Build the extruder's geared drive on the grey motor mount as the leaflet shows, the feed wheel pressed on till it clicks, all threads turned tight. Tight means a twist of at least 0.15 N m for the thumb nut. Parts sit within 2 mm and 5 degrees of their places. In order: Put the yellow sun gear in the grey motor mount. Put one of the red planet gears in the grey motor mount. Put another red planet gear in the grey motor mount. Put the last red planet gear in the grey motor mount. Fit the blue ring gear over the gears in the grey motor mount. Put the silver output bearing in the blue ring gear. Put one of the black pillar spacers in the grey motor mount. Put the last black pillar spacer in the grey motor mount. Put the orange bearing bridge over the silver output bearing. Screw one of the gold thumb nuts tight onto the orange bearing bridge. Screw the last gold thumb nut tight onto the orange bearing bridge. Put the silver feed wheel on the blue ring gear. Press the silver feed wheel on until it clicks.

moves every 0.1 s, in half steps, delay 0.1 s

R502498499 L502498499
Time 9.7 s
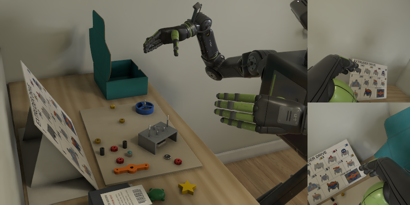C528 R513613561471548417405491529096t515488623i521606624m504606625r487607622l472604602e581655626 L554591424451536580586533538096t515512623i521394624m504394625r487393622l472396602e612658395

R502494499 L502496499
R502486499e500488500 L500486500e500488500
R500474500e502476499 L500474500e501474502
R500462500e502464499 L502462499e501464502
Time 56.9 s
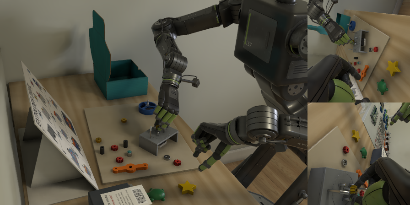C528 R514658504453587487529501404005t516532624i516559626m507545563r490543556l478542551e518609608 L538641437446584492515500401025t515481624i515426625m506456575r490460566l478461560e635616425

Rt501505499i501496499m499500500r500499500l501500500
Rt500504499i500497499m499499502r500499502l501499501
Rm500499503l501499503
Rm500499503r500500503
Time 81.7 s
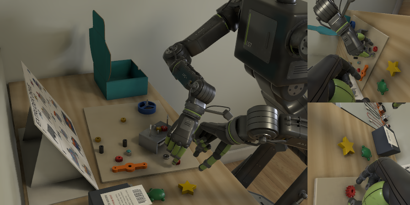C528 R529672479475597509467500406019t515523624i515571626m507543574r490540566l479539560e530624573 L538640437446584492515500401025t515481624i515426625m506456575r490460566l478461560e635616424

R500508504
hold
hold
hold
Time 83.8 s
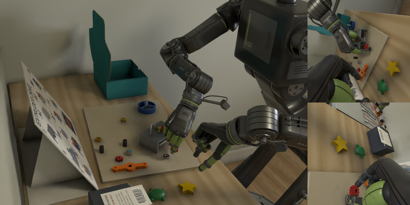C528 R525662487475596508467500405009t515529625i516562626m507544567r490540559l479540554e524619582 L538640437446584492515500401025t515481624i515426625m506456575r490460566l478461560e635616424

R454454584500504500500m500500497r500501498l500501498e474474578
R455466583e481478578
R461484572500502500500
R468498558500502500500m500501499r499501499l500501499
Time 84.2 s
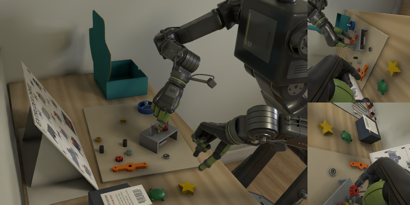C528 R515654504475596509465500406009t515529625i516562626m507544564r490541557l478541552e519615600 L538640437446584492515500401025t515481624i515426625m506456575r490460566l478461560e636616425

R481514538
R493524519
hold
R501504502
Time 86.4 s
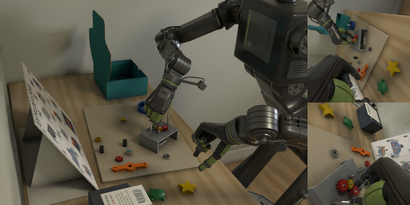C528 R511662510475596509464500407010t516529625i516562626m507545563r490543555l478542551e522618605 L538640437446584492515500401025t515481624i515426625m506456575r490460566l478461560e636616424

Rt500501500i500500501
Rt500498500i500502500
Rt500496500i499504499
Rt500494500i500507499m500500502r500499502l500499501
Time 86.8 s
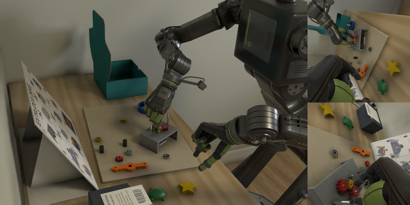C528 R511662510475596509464500407012t516527625i516564627m507545563r490543555l478542551e522618605 L538640437446584492515500401025t515481624i515426625m506456575r490460566l478461560e636616424

Rt500496500i500505499m500497504r500498506l501498505
Rt499500500m500498507r500499505l500499503
Ri499499500m499499507r500499503l501498505
Rm499501506r500499505l501499504
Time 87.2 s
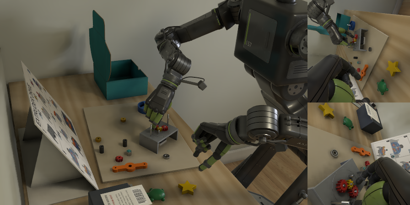C528 R511662510475596509464500407018t515523625i516569625m507542568r490541561l478540555e521618605 L538640437446584492515500401025t515481624i515426625m506456575r490460566l478461560e636616424

Ri500499500
Rt500501500r500501503l500500502
Rm500501502r500500502l500500501
Rr500500501l500500501
R500484504501500502500 L492502510499496498500t500495500i500504500l500500499
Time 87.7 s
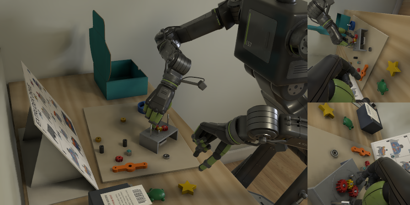C528 R511662510475596509464500407016t515525625i515569626m506543573r490540565l479539559e522618605 L538640437446584492515500401025t515481624i515426625m506456575r490460566l478461560e636616424

R501460509502496503500 L474510523499488498500t501482497i501516497m500500497r500500498l501500498
R499442529502488506500 L455516541501480497500t500493499i500506499m500500499r500500499l501500500
R495440560504478510500 L440518555501474497500t502483495i502517495m500500498r500499498l500500498
R491448586503472512500e498450594 L431520560500470496500t500508502i499493502m500500502r500500501l500500501
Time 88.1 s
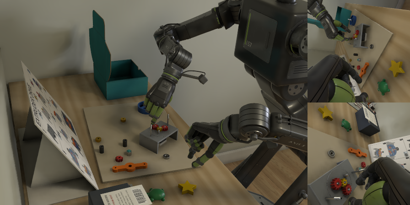C528 R511655513472596509468500405016t515525625i515569626m506544574r490540566l479539559e520614608 L532643441448585488523500403008t515469623i516436624m506456573r490460565l479461559e631619426

R490462601502472515500e512450613 L427520565500468496500t499509502i499492502
R492474607502472515500 L426520566501466497500
R491482610501470513500 L425520564502466496500
R491492610501470513500 L424520563502466496500
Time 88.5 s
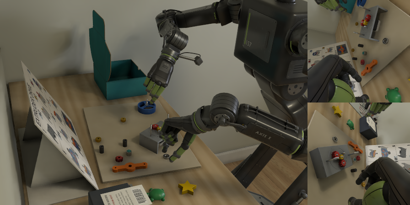C528 R508646536459591503492500400016t515525625i515569626m506544574r490540566l479539559e526602638 L514649456457587476548500412018t515476625i515430625m506456575r490460566l479461560e612629434

R490502608500472514500 L424520563501468497500
R490514601500472514500 L425524561502468499500
R491526586500474512500 L425528561503466498500
R494536561499480510500 L429534557503466498500
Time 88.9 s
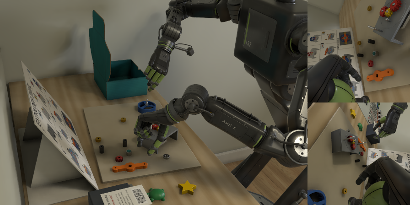C528 R505647558450586493514500401016t515525625i515569626m506544574r490540566l479539559e542593660 L498654469466588468568500427019t515477625i515429625m506456575r490460566l479461560e594635447

R497540533500488507500 L435540551503468498500
R500532512500494504500 L447546543502472499500
R503516501 L463548531502476499500
L482546516502482499500
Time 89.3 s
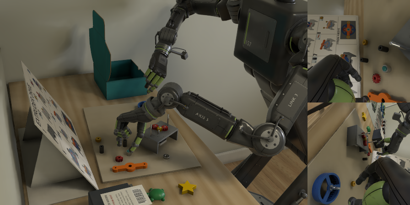C528 R504654565447584488521500402016t515525625i515569626m506544574r490540566l479539559e545593662 L485661479475590464582500442019t515477625i515429625m506456575r490460566l479461560e585637458

R503496498 L496540505
L502528499500496500500
hold
hold
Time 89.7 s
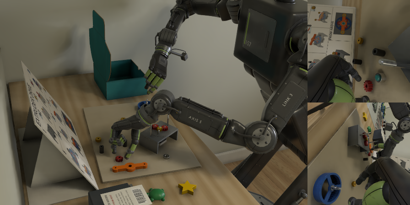C528 R504655564447584488522500402016t515525625i515569626m506544574r490540566l479539559e545593662 L482670481479590463586500450019t515477625i515429625m506456575r490460566l479461560e584640464

hold
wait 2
R504498495 L505498497
hold
hold
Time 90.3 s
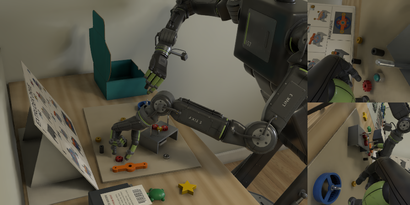C528 R504655564447584488521500402016t515525625i515569626m506544574r490540566l479539559e545593662 L483670481479590463586500450019t515477625i515429625m506456575r490460566l479461560e584640464

L502496499
hold
hold
L498500504
L494502506501498502500
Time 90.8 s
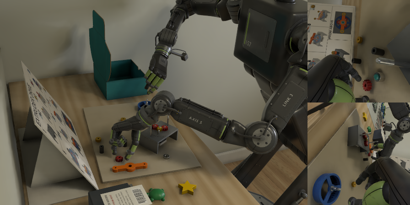C528 R504655564447584488521500402016t515525625i515569626m506544574r490540566l479539559e545593662 L483670481479590463586500450019t515477625i515429625m506456575r490460566l479461560e584640464

L498506504
L500510500
L502512499
L504510500
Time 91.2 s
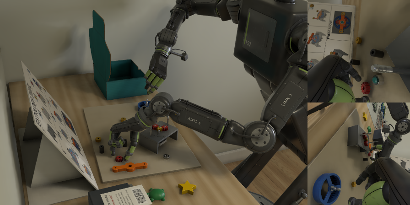C528 R504655564447584488521500402016t515525625i515569626m506544574r490540566l479539559e545593662 L481673481479590463587500451019t515477625i515429625m506456575r490460566l479461560e583640465

hold
hold
hold
Lt501493500i500505500
hold
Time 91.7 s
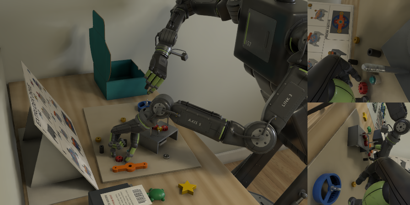C528 R504655564447584488521500402016t515525625i515569626m506544574r490540566l479539559e545593662 L482673482478590463587500451018t515476625i515430625m506456575r490460566l479461560e584640465

Lt500494500i500505500
L502498499t500495500i500505500
Lt500498500i500503500
Lt500496499i500504499m500500499r500500499l500500499
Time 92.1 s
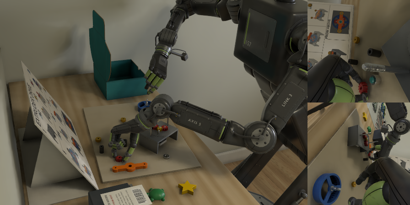C528 R504655564447584488521500402016t515525625i515569626m506544574r490540566l479539559e545593662 L482673482478590463587500451010t515470625i515434626m506456575r490460566l479461560e584640465

Lt501494498i501506498m500500497r500500497l500500497
Lt501492498i501508498
Lm500500497r500500497l501500497
Lt500492498m500500497r500500497l501499498
L502488499m500500497r500500497l501499498
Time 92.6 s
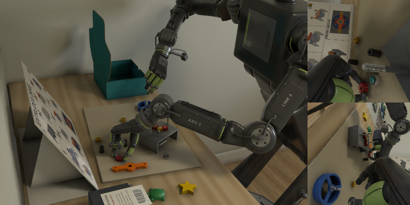C528 R504655564447584488521500402016t515525625i515569626m506544574r490540566l479539559e545593662 L482673482478590463587500451009t515470624i515436625m506456571r490460563l479461556e584640465

L502472499m500500497r500500497l500500498
L503452501500498500500m500500497r500499498l500500498
L506434501500494500500
L513418506500494500500m500500497r500499499l500499499
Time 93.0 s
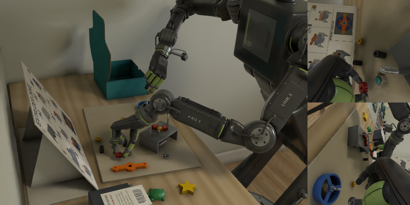C528 R504655564447584488521500402016t515525625i515569626m506544574r490540566l479539559e545593662 L482668482479590463587500451009t515469624i515435625m507456568r490460560l479460554e583639465

L525412517500494500500
L541418528500492500500t501492498i501508498r500499499
L558434539500492500500t501491498i501509498m500499499l500500499
L570458548499492498500m500499499r499499498l500499499e505508504
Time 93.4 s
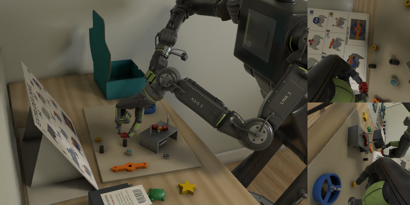C528 R504655564447584488521500402016t515525625i515569626m506544574r490540566l479539559e545593662 L487651485480590462590501456009t515469624i515436625m507456565r490459559l478459553e580637464

L576482553499492498500m500499499e512510500
L579500554499492498500m500500499r500499498l500499499e519518507
L575514552502492499500m500500499
L563524543502494499500
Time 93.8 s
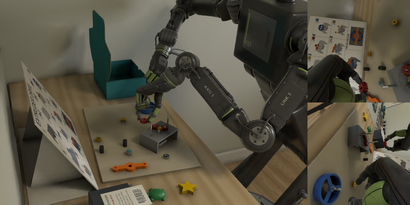C528 R504655564447584488521500402016t515525625i515569626m506544574r490540566l479539559e545593662 L503645497483590460592500461009t515469624i515436626m507455564r490458557l478458552e583640465

L546534532499496498500
L529538520499496498500
L514536508
L506524501
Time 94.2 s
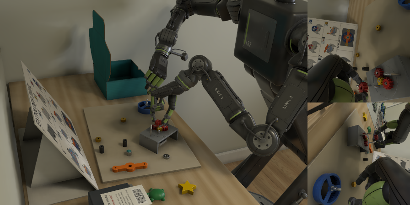C528 R504655564447584488521500402016t515525625i515569626m506544574r490540566l479539559e545593662 L513653504485590460594500465009t515469624i515436626m507455563r490457556l478458551e590646468

L503510498
L502502499
hold
hold
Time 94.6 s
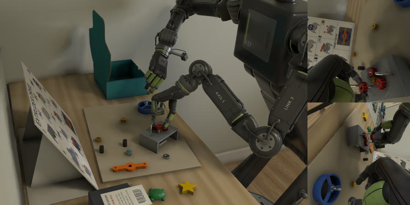C528 R504655564447584488521500402016t515525625i515569626m506544574r490540566l479539559e545593662 L513656504485590460594500465009t515469624i515436626m507455563r490457556l478458551e591646468

hold
L502500499
L502504499
L502506499
L502504499
L502504499
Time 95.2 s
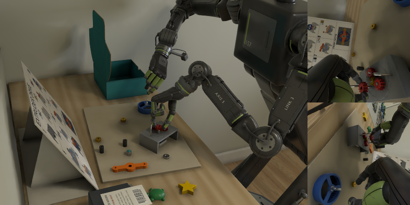C528 R504655564447584488521500402016t515525625i515569626m506544574r490540566l479539559e545593662 L513657504485590460594500465009t515469624i515436626m507455563r490457556l478458551e592647468

L502506499
L502508499
L502506499
L503506498
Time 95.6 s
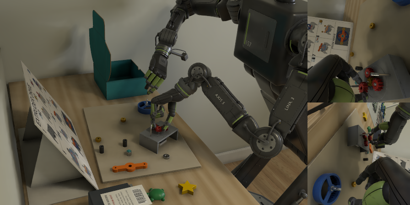C528 R504655564447584488521500402016t515525625i515569626m506544574r490540566l479539559e545593662 L513659504485590460594500465009t515469625i515436626m507455563r490457556l478458551e593647468

L503506498
L502506499
L502504499
hold
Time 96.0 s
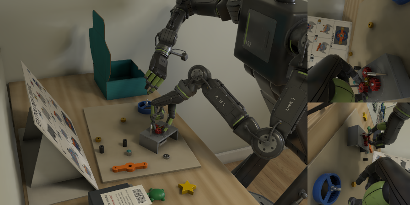C528 R504655564447584488521500402016t515525625i515569626m506544574r490540566l479539559e545593662 L513660504485590460594500465009t515469625i515436626m507455563r490457556l478458551e593648468

hold
hold
Lt500495499i501505499
Lt500501500i500501500
Lt500502500i500498500
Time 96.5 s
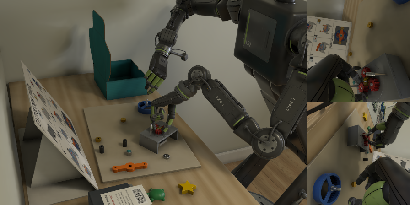C528 R504655564447584488521500402016t515525625i515569626m506544574r490540566l479539559e545593662 L513661504485590460594500465009t515470625i515435626m507455563r490457556l478458551e593648468

Lt500504500i500496500
Lt500504500i500496500
Lm500500502r500501501l500501501
Lm500501505r500501504
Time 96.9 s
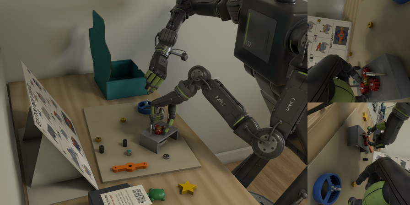C528 R504655564447584488521500402016t515525625i515569626m506544574r490540566l479539559e545593662 L513661504485590460594500465016t515474625i515431626m507455563r490457556l478458551e593648468

Li500501500m500500506l500501503
Lm500500506r500501507l501502506
hold
Lr500501505l500500503
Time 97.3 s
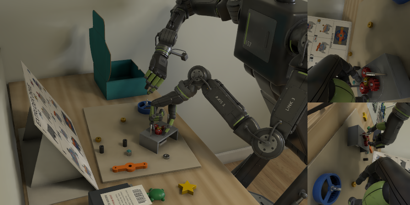C528 R504655564447584488521500402016t515525625i515569626m506544574r490540566l479539559e545593662 L513661504485590460594500465016t515475625i515431626m507456570r490459562l478460556e593648468

Lm499500502l500500502
hold
R502508499500502500500t500489500i500511500 L503486498m500500502
R502528499500506500500t500477500i500523500 L504464495500504500500m500500502
R502544499500512500500t500472500i500528500 L507448481499514503500
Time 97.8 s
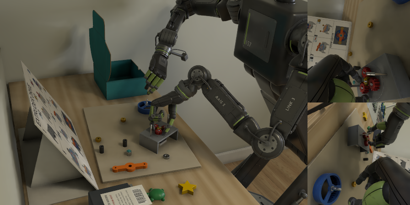C528 R504656564447584489520500402025t515520625i515575626m506544574r490540566l479539559e544595661 L513659504485590460593500465016t515475625i515432626m506456573r490460566l478461559e592647468

R502550499501514502500 L517446459497524502500
R502546496501510502500t500490499 L527454438497532502500
R503536498500506500500 L530464424498534501500
R503522498 L533476418498534501500
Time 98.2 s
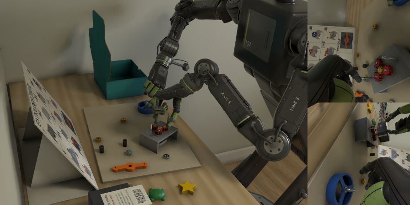C528 R504667564446584493512500401061t515496625i515599626m506544574r490540566l479539559e544601659 L517648494476589461585500447016t515475625i515432626m506456574r490460566l478461559e598641453

R503510501 L533482418497532502500
L533486418497532502500
R503498501 L533490418499534503500
L535490417499534503500
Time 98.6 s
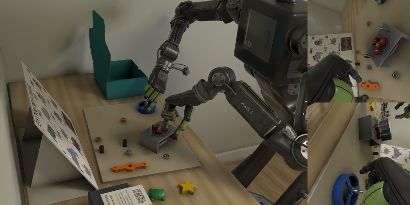C528 R504669564446584493512500401061t515495625i515599626m506544574r490540566l479539559e544602659 L522645479466588465571500430016t515475625i515432626m506456574r490460566l478461559e610634439

L535490417499532503500
L532492416499532503500
L532492416498534504500
L533490418498534504500e553448476
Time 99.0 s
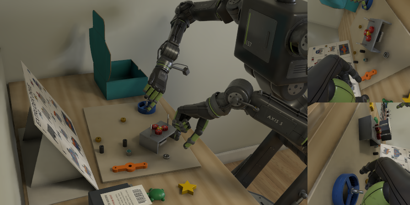C528 R504669564446584493512500401061t515495625i515599626m506544574r490540566l479539559e544602659 L530643458456586475549500413016t515475625i515432626m506456574r490460566l478461559e631616424

L531490419499534503500
L528488425499532503500
L525486435500528504500
L520490457499520503500
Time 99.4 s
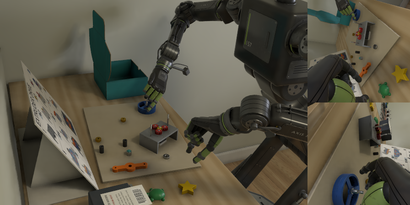C528 R504669564446584494512500401061t515495625i515599626m506544574r490540566l479539559e544602659 L536641441448584486526500404016t515475625i515432626m506456574r490460566l478461559e638609422

L512494481498510501500
L503496498
L502498503500500500500
hold
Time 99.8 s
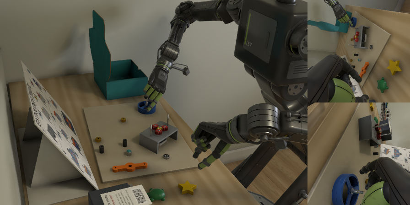C528 R504669564446584494512500401061t515495625i515599626m506544574r490540566l479539559e544602659 L537640437447584489520500402016t515475625i515432626m506456574r490460566l478461559e638609422

hold
L501498502
hold
R499498503
hold
R502498503
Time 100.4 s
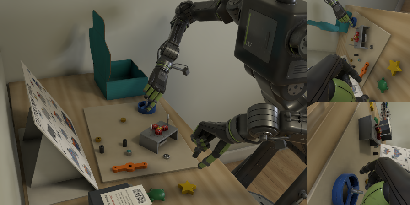C528 R504669564446584494512500401061t515495625i515599626m506544574r490540566l479539559e544602659 L537640437447584490520500402016t515475625i515432626m506456574r490460566l478461559e638609422

hold
hold
R500508500
R497518499
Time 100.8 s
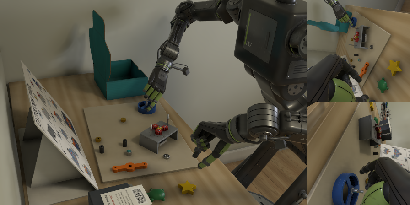C528 R504669564446584494512500401061t515495625i515599626m506544574r490540566l479539559e544602659 L537640437447584490520500402016t515475625i515432626m506456574r490460566l478461559e638609422

R500518500
R503514501
Re496498498
R501500502
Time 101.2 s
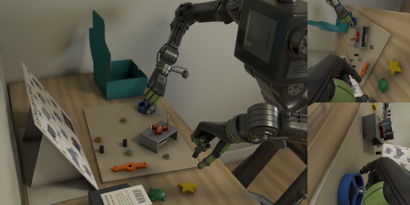C528 R504673564446584494512500401061t515495625i515599626m506544574r490540566l479539559e544604658 L537640437447584490520500402016t515475625i515432626m506456574r490460566l478461559e638609422

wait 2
Rt500504500i500495500
hold
Rt500504500
Rt500504500i500497500
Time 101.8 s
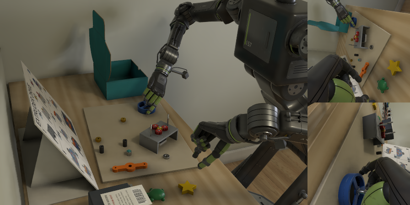C528 R504673564446584494512500401054t515500625i515594626m506544574r490540566l479539559e544603658 L537640437447584490520500402016t515475625i515432626m506456574r490460566l478461559e638609422

Rt500504500i500496500
Rt500504500
Rt500501500i500496500
Rt500498500i500496500
Rt500499500i500501500
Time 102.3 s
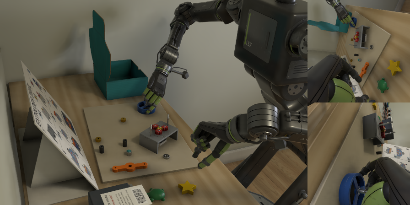C528 R504673564446584494512500401049t515502625i515590626m506544574r490540566l479539559e544603658 L537640437447584490520500402016t515475625i515432626m506456574r490460566l478461559e638609422

Rt500509500i500494500m500500499r500500499l500500499
Rt500517500i500486500m500500497r500500497l500500497
Rt501522499i501480499l501500497
Ri501480499m500500497r500500497
Rt501521499i501478499m500500497r500500497l501501498
R502494499m500500497l501501498
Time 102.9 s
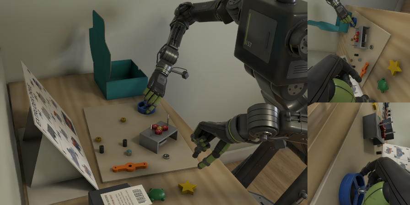C528 R504673564446584494512500401046t515505625i515588626m506544571r490540563l479539557e544603658 L537640437447584490520500402016t515475625i515432626m506456574r490460566l478461559e638609422

R502478499m500500497r500500497l500500498
R502458499m500500497l500500498
R502434496500498500500m500500497r500501497l500500498
R504418488500494500500
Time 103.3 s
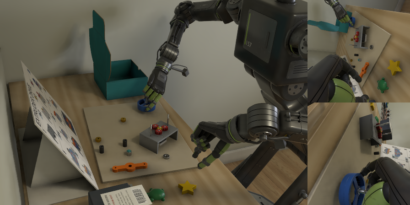C528 R504669564446584494512500401046t515505625i515588626m506544567r490540560l479540554e544601659 L537640437447584490520500402016t515475625i515432626m506456574r490460566l478461559e638609422

R508410471500492500500m500500497r500501498l500501498
R512412452500492500500
R516428428500492500500
R518446413500494500500t500521499m500501499r499501499l500501499
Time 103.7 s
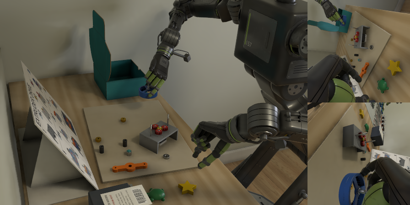C528 R505651557446584491517500401046t515505625i515588626m506544564r490541557l479541552e540596658 L537640438447584489520500402016t515475625i515432626m506456574r490460566l478461559e638609422

R520466404500494500500
R521482399498492501500e438522409
R523494398498492501500r500502499
R522502401500492500500
